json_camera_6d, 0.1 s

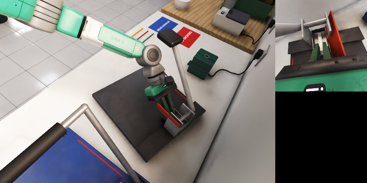R 122 76 694, 38 89 24, -76 45 -47, 12. Camera 676, 12 -61 -79
{"arm": {"position": [0.122, 0.076, 0.694], "rotation": [0.525, 0.003, -0.851, -0.761, 0.450, -0.468], "gripper": 0.012}}

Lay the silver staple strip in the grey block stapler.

{"arm": {"position": [0.121, 0.076, 0.694], "rotation": [0.528, 0.006, -0.849, -0.759, 0.452, -0.469], "gripper": 0.008}}
